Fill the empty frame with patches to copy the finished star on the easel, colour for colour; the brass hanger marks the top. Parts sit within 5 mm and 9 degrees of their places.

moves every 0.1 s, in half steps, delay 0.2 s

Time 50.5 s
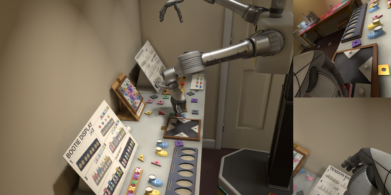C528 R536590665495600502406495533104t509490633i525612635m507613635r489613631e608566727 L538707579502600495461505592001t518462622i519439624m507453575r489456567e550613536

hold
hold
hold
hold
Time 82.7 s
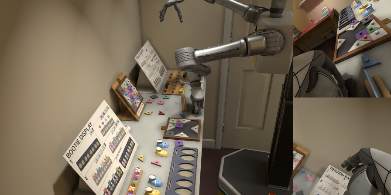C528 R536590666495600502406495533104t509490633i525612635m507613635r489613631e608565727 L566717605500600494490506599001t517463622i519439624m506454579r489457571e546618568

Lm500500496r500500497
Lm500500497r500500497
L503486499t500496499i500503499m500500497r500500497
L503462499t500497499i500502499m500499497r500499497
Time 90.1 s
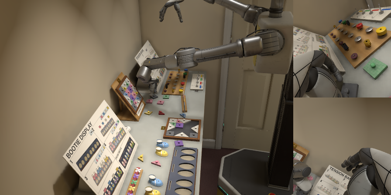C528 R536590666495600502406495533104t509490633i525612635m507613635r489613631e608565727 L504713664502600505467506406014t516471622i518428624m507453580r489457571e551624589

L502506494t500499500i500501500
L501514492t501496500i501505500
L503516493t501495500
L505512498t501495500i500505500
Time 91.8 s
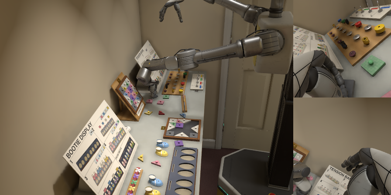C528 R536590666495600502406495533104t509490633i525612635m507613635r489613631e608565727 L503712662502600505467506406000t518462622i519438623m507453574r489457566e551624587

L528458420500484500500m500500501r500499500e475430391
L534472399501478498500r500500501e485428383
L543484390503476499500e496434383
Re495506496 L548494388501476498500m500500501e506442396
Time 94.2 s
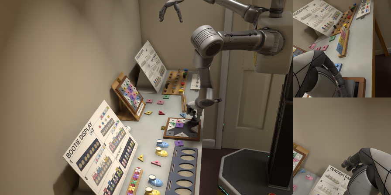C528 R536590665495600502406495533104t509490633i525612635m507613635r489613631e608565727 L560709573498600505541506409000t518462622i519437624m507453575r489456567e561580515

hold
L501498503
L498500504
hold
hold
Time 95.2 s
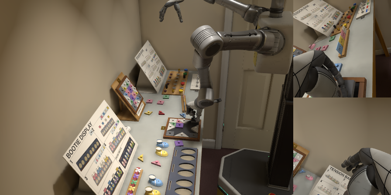C528 R536590665495600502406495533104t509490633i525612635m507613635r489613631e608565727 L559711574498600505540506408000t518462622i519437624m507453575r489456567e560582516

L504510502
L503508503
L506508502
L506506502
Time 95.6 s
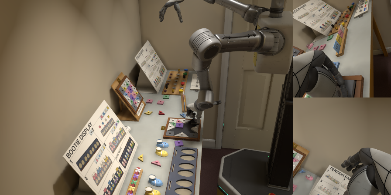C528 R536590665495600502406495533104t509490633i525612635m507613635r489613631e608565727 L560714574498600505539506408000t518462622i519437624m507453575r489456567e559584517

hold
hold
hold
Lt500499500
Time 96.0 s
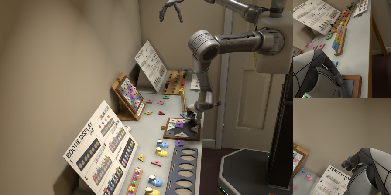C528 R536590665495600502406495533104t509490633i525612635m507613635r489613631e608565727 L560715575498600505539506408000t518462622i519437624m507453575r489456567e558585517

L504496502t500501500i500501500
Li500499500
Lt500501500
L502498501t500501500i500498500
L502494501t500502500
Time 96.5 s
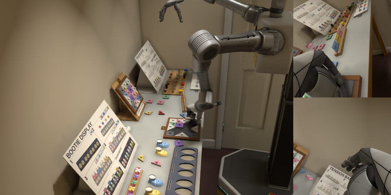C528 R536590665495600502406495533104t509490633i525612635m507613635r489613631e608565727 L560715575498600505539506408002t517463622i519437624m507453575r489456567e558585517

L502478501t499505500i499494500m500500502r500500502
L500460496t499507500i499492500r500501503
L489454480499496502500m500500502r500501503
L474458460499490502500m500500503e542464453
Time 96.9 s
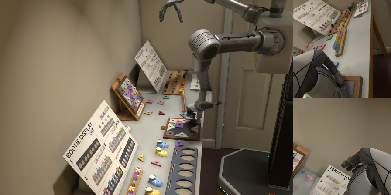C528 R535590665495600502406495533104t509490633i525612635m507613635r489613631e608565727 L560712574498600505539506408007t517466622i518432624m507453577r489456568e560581516

L454468435499484502500r500500501e559476429
L439478413497480503500r500500501e565488424
L433486402497476503500e558494436
L432494401498476504500
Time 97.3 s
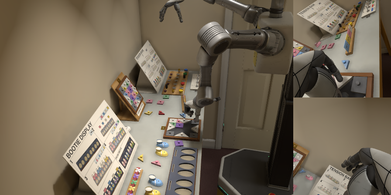C528 R536590665495600502406495533104t509490633i525612635m507613635r489613631e608566727 L552704564496600505547506412014t516471622i518428624m507453580r489457570e572575502

L431498403497476503500
L432498401497476503500
L431496403496476505500
L432498401496476505500
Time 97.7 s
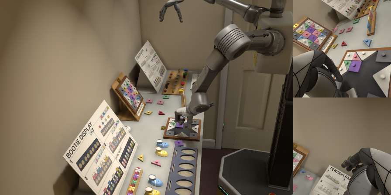C528 R536590665495600502406495533104t509490633i525612635m507613635r489613631e608566727 L537703542494600502562505421014t516471622i518428624m507453580r489457571e582576491

L432498401496476505500
L432498401496476505500
L429504402496476505500
L431510403497476503500
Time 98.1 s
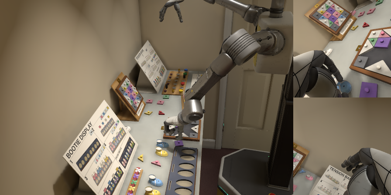C528 R536590665495600502406495533104t509490633i525612635m507613635r489613631e608566727 L521703520492600499574505433014t516471622i518428624m507453580r489457571e587581486

L437520410497478503500
L446528422496480505500
L465536450498486506500
L482536477498492504500
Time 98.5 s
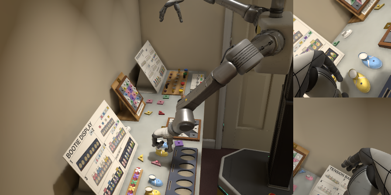C528 R536590665495600502406495533104t509490633i525612635m507613635r489613631e608566727 L507707500492600495584504447014t516471622i518428624m507453580r489457571e588592484

L497524492
L499508502
hold
hold
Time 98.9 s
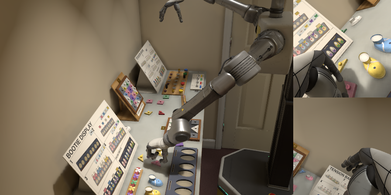C528 R536590665495600502406495533104t509490633i525612635m507613635r489613631e608566727 L503713494491599494587505451014t516471622i518428624m507453580r489457571e587598484

hold
hold
L503496503
L505496504
hold
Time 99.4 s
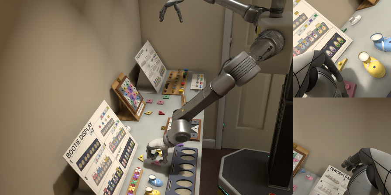C528 R536590665495600502406495533104t509490633i525612635m507613635r489613631e608566727 L503713494490599494587505451014t516471622i518428624m507453580r489457571e587598484

hold
hold
L500504504t500497501i500504500
L499512508t501496501i501505500
L499516506t501495500i501505500
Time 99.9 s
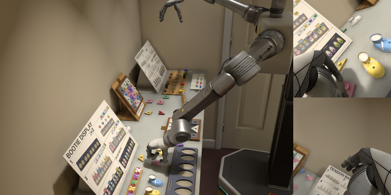C528 R536590665495600502406495533104t509490633i525612635m507613635r489613631e608566727 L503714495490599494587505451013t516470622i518428624m507453580r489457571e586598484

L503512503t501494500i501505500
Lt501494500i500505500
Lt501495500i500505500
Lt501495500i500501500
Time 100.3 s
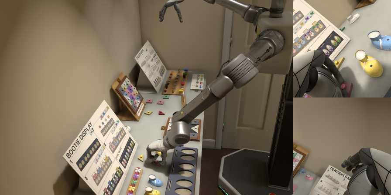C528 R536590665495600502406495533104t509490633i525612635m507613635r489613631e608566727 L502716495490599494587505451003t517463622i519435624m507453580r489457571e586600484

Lt501498500
Lt500497499i500504498m499500499
Lt500496498i501506497m500500497r500500497
Lm500500496
L502498501i501505498r500500497
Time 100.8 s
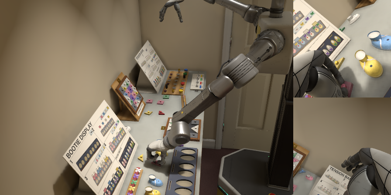C528 R536590665495600502406495533104t509490633i525612635m507613635r489613631e608566727 L503716495490599494587505451000t518460622i519437624m507453579r489457571e585601484

Lt500496499m500500497r500500497
Lt500496499m500500497r500500497
Lt500496499m500500497r500500497
Lt500496499m500500497r500499498
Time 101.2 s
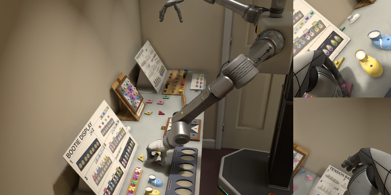C528 R536590665495600502406495533104t509490633i525612635m507613635r489613631e608566727 L502717495490599494587505451000t518460622i519437623m507453575r489457567e586601484

L503484503i500504499m500499498
L503462503t500497499i500503499r500498499
L508448508500510500500m500500501r500499500
L517452512500522500500t500498499r500500501
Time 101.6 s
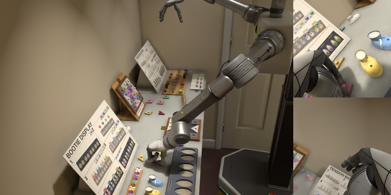C528 R536590665495600502406495533104t509490633i525612635m507613635r489613631e608566727 L502715495490599494587505451000t518460622i519437624m507452571r489456564e586597484

L527458514500534500500m500500502e543514471
L535468519500550500500i500502499m500500502r500500502
L539474530502562501500r500500502
L545484532503572499500
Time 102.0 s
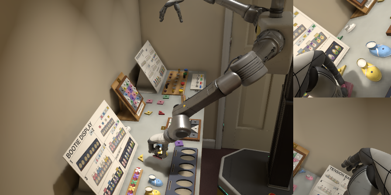C528 R536590665495600502406495533104t509490633i525612635m507613635r489613631e608566727 L506706497489599495576505435000t518461622i519437624m507453573r489455565e595598479

L548490536501580498500m500500501
L552496540501586498500
L551498544503586499500e475534513
L551500544501586498500
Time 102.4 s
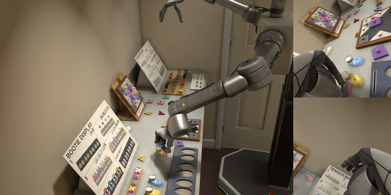C528 R536590665495600502406495533104t509490633i525612635m507613635r489613631e608566727 L515703505487599501531505405000t518461622i519437624m507453574r489455566e596603477

L548498545501586498500m500500501
L548498545499586497500
L547498548499586497500
L546498550499586497500e462528527
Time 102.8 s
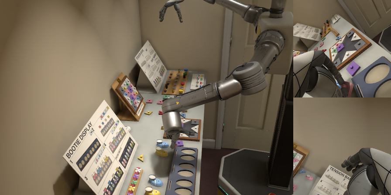C528 R536590665495600502406495533104t509490633i525612635m507613635r489613631e608566727 L526703514490599508469505405000t518461622i519437624m507453575r489455566e591608480

L544498549499586497500e461524529
L541498552499584497500e463526530
L540498554499586497500e462524532
L540498554499586497500e458524536
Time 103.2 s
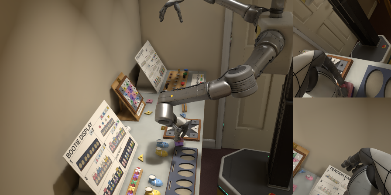C528 R536590665495600502406495533104t509490633i525612635m507613635r489613631e608566727 L535703524497599512419505442000t518461622i519437624m507453575r489455566e585612485

L539500556498586499500e457520538
L536498557500586500500e459522539
L536498559500586500500e465526537
L534502558498586499500e462530543
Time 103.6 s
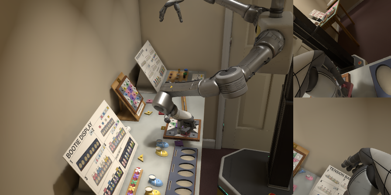C528 R536590665495600502406495533104t509490633i525612635m507613635r489613631e608566727 L543703535505599511400505501000t518461622i519437624m507453575r489455566e578615491

L533508560498584499500
L529512558498580499500e459522550
L525516552500572500500e456502553
L519520537500552500500e464496543
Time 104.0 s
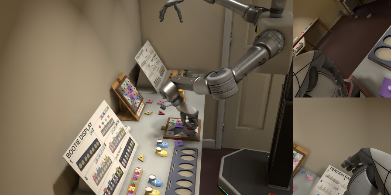C528 R536590665495600502406495533104t509490633i525612635m507613635r489613631e608566727 L550704547511599506420505560000t518461622i519437624m507453575r489455566e571620500

L513522521500528500500
L507518509500512500500
hold
hold
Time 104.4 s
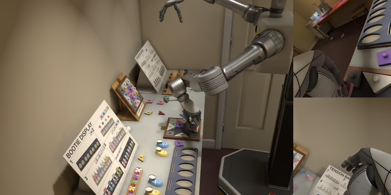C528 R536590666495600502406495533104t509490633i525612635m507613635r489613631e608566727 L553709553512599502444506582000t518461622i519437624m507453575r489455566e566621506

hold
L504506502499502502500
L506514502
L506516501500502500500
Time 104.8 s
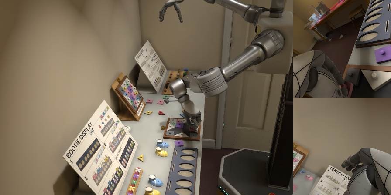C528 R536590665495600502406495533104t509490633i525612635m507613635r489613631e608566727 L553710553512599502444506583000t518461622i519437624m507453575r489455566e566621506

L504514500
L504510500
L505508498
L507506499
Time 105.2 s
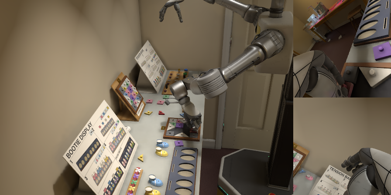C528 R536590665495600502406495533104t509490633i525612635m507613635r489613631e608566727 L554713553512599501445506584000t518461622i519437624m507453575r489455566e566624507

L507504499
L504502500
hold
hold
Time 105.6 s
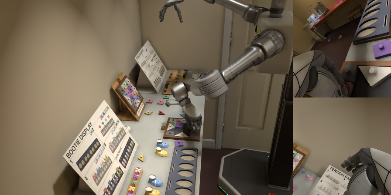C528 R536590665495600502406495533104t509490633i525612635m507613635r489613631e608566727 L555715553512599501445506584000t518461622i519437624m507453575r489455566e566624507

L503498499t500499500i500501500
Lt500500501i500500501
Lt500501500i500499500
L504498502
Lt500501499i500498499
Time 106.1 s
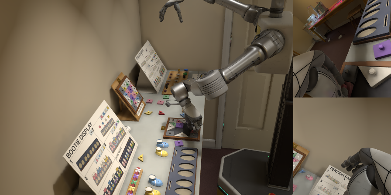C528 R536590665495600502406495533104t509490633i525612635m507613635r489613631e608566727 L555715553512599501445506584001t518462622i519436624m507453575r489455566e566624506

L502494501t500502500
L501476503t499505500i499495500
L501458507t499508500i499493500m500500502r500501502
L498454525r500501504e479466519
L494458550500502500500m499500504e465470541
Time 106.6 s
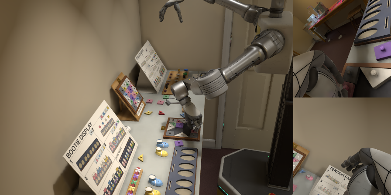C528 R536590665495600502406495533104t509490633i525612635m507613635r489613631e608566727 L555710553512599501446505584008t517467622i518431623m507453576r489456567e566622506

L488466584e453486569
L482478608498502499500r500500501e445494594
L479494619500504500500m500500501e446510610
L481508620500504500500r500500501e451506618
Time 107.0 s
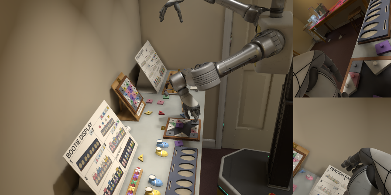C528 R536590665495600502406495533104t509490633i525612635m507613635r489613631e608565727 L552704569512599501447506584013t516470622i518428623m506453580r489456570e557617519

L485518611e461510616
L487524597502502501500e476524603
L492534564502502501500
L497534533502502501500
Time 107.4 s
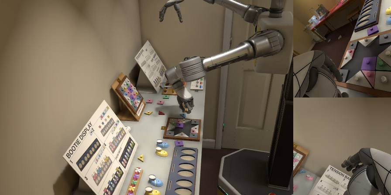C528 R536590666495600502406495533104t509490633i525612635m507613635r489613631e608566727 L548708593512599500448506585013t516470622i518428623m507453580r489456571e549620542

L500524511
hold
hold
hold
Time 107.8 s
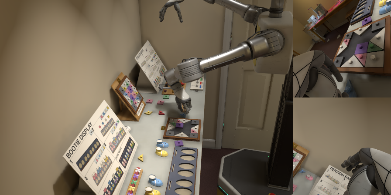C528 R536590665495600502406495533104t509490633i525612635m507613635r489613631e608565727 L547713597512599500449506586014t516470622i518428623m507453580r489456571e549624547

hold
hold
L503498499
L502498496
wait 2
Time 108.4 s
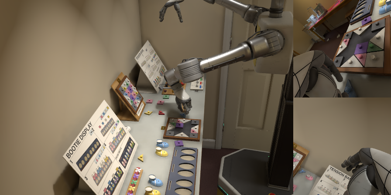C528 R536590666495600502406495533104t509490633i525612635m507613635r489613631e608566727 L547713597512599501449506586014t516470622i518428623m507453580r489456571e549624547

hold
L504508502t500497500i500503500
L506516502t500496500i500504500
L504516502t500496500i500504500
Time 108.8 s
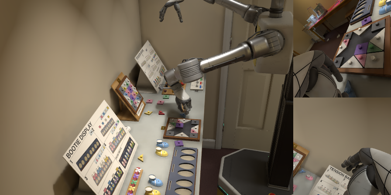C528 R536590665495600502406495533104t509490633i525612635m507613635r489613631e608565727 L547713597512599501449506586013t516470622i518428623m507453580r489456571e549625547

L502512501t501496500i501504500
Lt501496500i501505500
Lt501496500
Lt501496500i500504500
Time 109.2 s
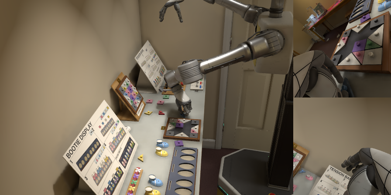C528 R536590666495600502406495533104t509490633i525612635m507613635r489613631e608565727 L547717597512599501449506586006t517465622i519433623m507453580r489456571e549627548

Lt501496500i500504500
Lt500501500i500504500
Lt500501500i499500500
Lt500497499i500502499m500500499r500500499
Lt501495499i501503498m500500497r500500497
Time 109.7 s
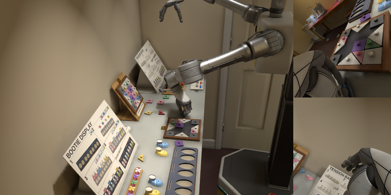C528 R536590665495600502406495533104t509490633i525612635m507613635r489613631e608566727 L547716597512599501449506586001t517463622i519438624m507453580r489456571e549626548

L503496499t500496499m500500496
L503474499i500502499r500500497
L503452497500496500500t500498500m500500497r500500497
L505446489500484500500i500501500m500500497
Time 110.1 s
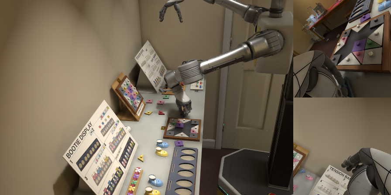C528 R536590666495600502406495533104t509490633i525612635m507613635r489613631e608566727 L547715597512599501449506586000t518461622i519438623m507453576r489456568e549625547

L509452480500468500500t500499500r500499498
L513464464500448500500r500499500e508474445
L516474452500430500500t500498499i500502499m500500501e517476425
L517486446501422498500r500500501e526482413
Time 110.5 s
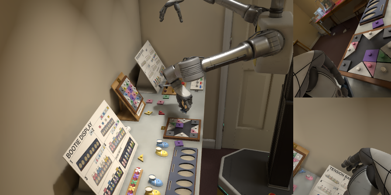C528 R536590666495600502406495533104t509490633i525612635m507613635r489613631e608565727 L549705593511599503431505572000t518461622i519437623m507453573r489456566e550619538

L517494444501420498500e535488408
L517498444501420498500e542486407
L519500445501420498500e548482408
L518502447501418498500m500500501e554480410
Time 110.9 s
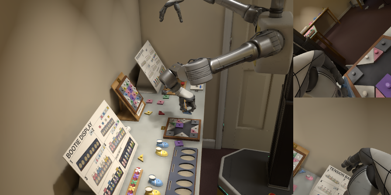C528 R536590665495600502406495533104t509490633i525612635m507613635r489613631e608565727 L552703582507599509403505523000t518461622i519437623m507453574r489455566e557614518

L518508447501420498500e559480414
L517514451502426501500e558482425
L514518456502436501500e553482438
L511522470502456501500
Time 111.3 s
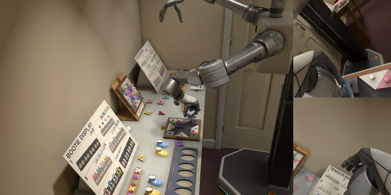C528 R536590665495600502406495533104t509490633i525612635m507613635r489613631e608566727 L555705571501599511406505466000t518461622i519437623m507453575r489455566e569609499

L506524485500476500500
L502516494
hold
L504500502502500501500
